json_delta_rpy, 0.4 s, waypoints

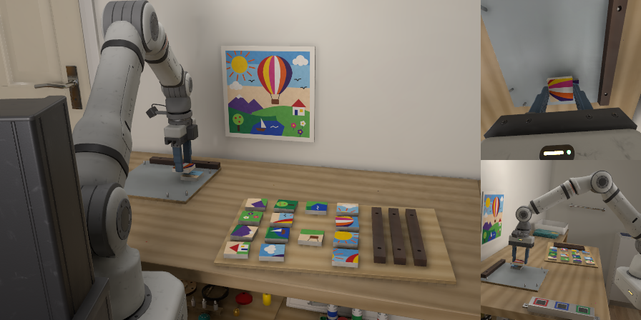R 683 -27 55, -1 0 -100, 97 -24 -1, 47. Base. Camera -669 -313 561, 94 9 -34, 8 -100 -4

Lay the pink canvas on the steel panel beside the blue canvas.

{"arm": {"position": {"x": 25.0, "y": 32.0, "z": -5.3}, "rotation": {"roll": 0.4, "pitch": -0.4, "yaw": -0.4}, "grip": 0.38}, "base": {"forward": -0.3, "left": 0.1, "turn_left": 0.0}}
